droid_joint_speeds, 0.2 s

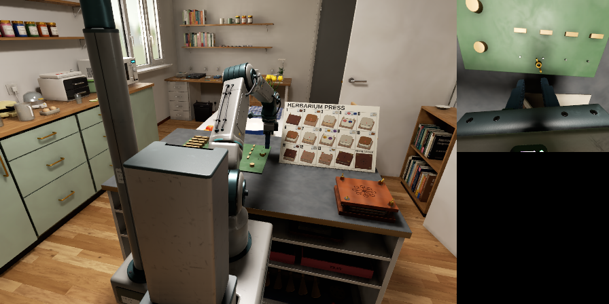R joints -7 49 -19 70 16 63 69, 692 -42 78, 0 0 -100, 99 14 0, 28. Torso joints 517. Base. Camera -454 -163 560, 88 24 -42, 26 -96 -1

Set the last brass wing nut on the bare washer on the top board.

[-0.07, 0.16, 0.02, -0.27, 0.01, 0.11, 0.15, 0.75, 0.000, 0.000, 0.000, 0.00]
